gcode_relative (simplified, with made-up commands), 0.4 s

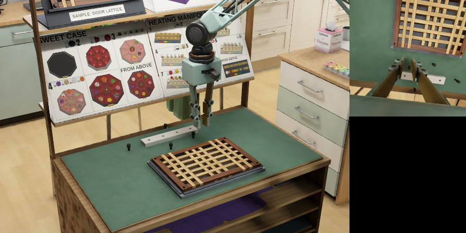R 763 420 101, -2 -1 -100, 0 100 -1, 25. Base. Camera -620 1306 950, 78 -43 -45, -49 -87 0

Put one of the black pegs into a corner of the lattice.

G91 G1 X30.7 Y11.0 Z-16.2
